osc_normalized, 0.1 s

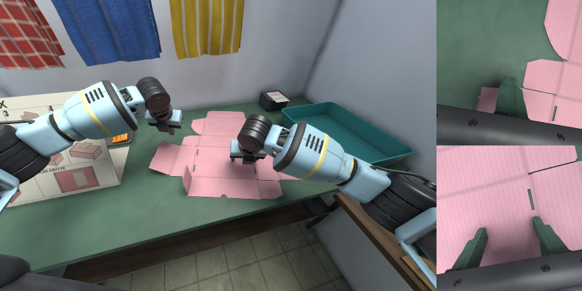R 597 -38 798, 39 3 -92, 7 -100 0, 69. L 659 256 850, 38 10 -92, 7 -99 -8, 0. Base. Head 7 44. Camera 222 10 1221, 71 9 -69, 13 -99 0

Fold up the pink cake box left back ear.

[0.000, 0.000, 0.000, 0.000, 0.000, 0.000, -0.28, 0.025, -0.014, -0.089, 0.000, 0.000, 0.000, 1.00, 0.000, 0.000, 0.000, 0.000, 0.000]
